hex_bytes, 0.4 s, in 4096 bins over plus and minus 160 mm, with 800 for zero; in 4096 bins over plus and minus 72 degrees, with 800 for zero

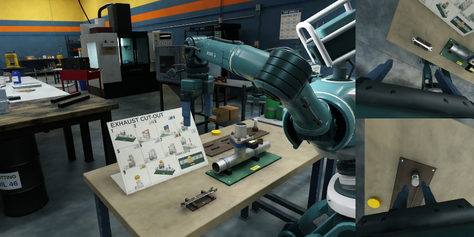R 475 443 1534, -1 100 0, 93 1 -37, 34. L 55 219 751, 0 100 0, 60 0 80, 110. Base. Camera 554, -1 28 96, 100 4 0

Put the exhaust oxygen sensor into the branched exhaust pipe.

7FB80787B7FB7F2801B14800800800800800800000800800800
